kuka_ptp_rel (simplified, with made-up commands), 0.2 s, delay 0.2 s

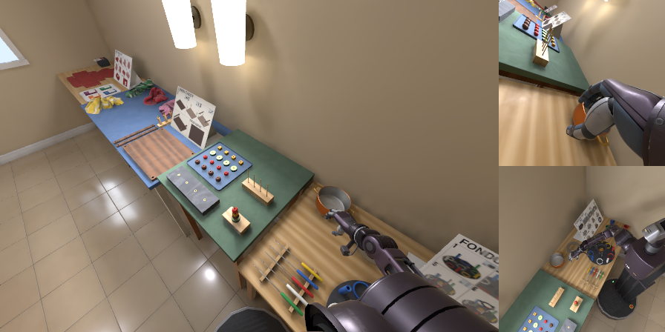R joints -35 37 19 97 58 -22 -15, 330 -416 158, 26 2 -96, 96 -11 26, 45, tips 13 10 105, 18 68 105, 3 68 105, -10 68 102, -23 70 91. Torso joints 902. Base. Head -17 47. Camera 124 -27 823, 65 -20 -73, -29 -96 0

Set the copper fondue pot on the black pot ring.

PTP_REL {A1 7.50, A2 -5.60, A3 3.53, A4 -5.44, A5 -9.03, A6 0.07, A7 2.18}
GRIP(44.9)
